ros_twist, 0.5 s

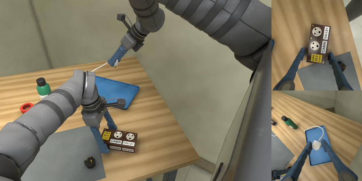R 603 -366 186, 60 12 -79, 9 -99 -8, 35. L 455 -117 26, -19 -11 -98, -37 93 -3, 88. Camera 124 215 624, 42 -65 -63, -84 -54 0

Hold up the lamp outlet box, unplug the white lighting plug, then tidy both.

right_twist: {linear: {x: -0.032, y: -0.008, z: -0.143}, angular: {x: 0.00, y: 0.00, z: -0.12}}
right_gripper: {position: 0.025}
left_twist: {linear: {x: -0.010, y: 0.020, z: 0.142}, angular: {x: -0.04, y: -0.10, z: 0.01}}
left_gripper: {position: 0.088}
